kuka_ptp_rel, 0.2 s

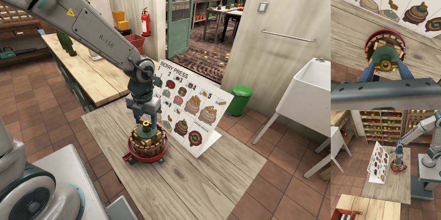R joints -28 11 -21 129 5 42 -22, 419 58 169, 0 0 -100, 44 -90 0, 57. Torso joints 552. Base. Camera 222 -280 582, 49 56 -67, 76 -65 0

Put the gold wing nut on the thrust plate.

PTP_REL {A1 0.09, A2 0.19, A3 0.01, A4 -0.06, A5 0.11, A6 -0.09, A7 -0.15}
GRIP(47.1)
